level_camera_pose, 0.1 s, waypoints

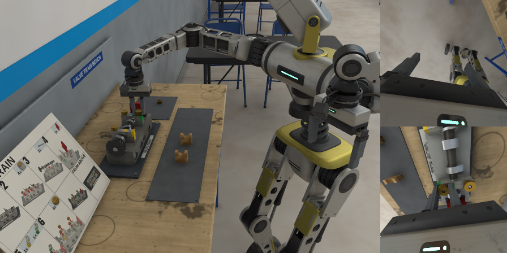R -223 616 1186, 0 100 0, -100 0 8, 24. L 309 453 653, 0 100 0, -46 0 89, 110. Base. Camera 745, -2 50 86, 100 4 0
R444654547500600500400500508024 L577613413500600500454500589110 B500500500

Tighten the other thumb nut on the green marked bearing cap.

R444654547500600500404500529014
